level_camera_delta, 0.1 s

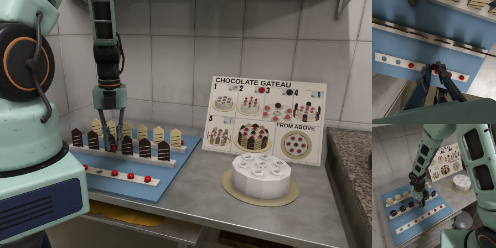R -223 352 807, 0 100 1, 98 0 22, 19. Base. Camera 1251, 1 33 94, 100 -2 0

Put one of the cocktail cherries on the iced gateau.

R561493496500500499499 B500500500
